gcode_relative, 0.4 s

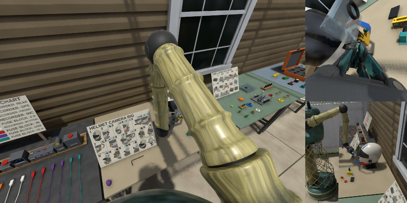R 703 -339 979, 66 -63 -42, -61 -12 -78, 6. Base. Head -15 40. Camera 132 -22 1684, 74 -20 -64, -26 -97 0

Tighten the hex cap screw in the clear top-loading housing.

G91 G1 X0.1 Y1.0 Z0.9 A2.2 B-10.8 C0.1 S0.0
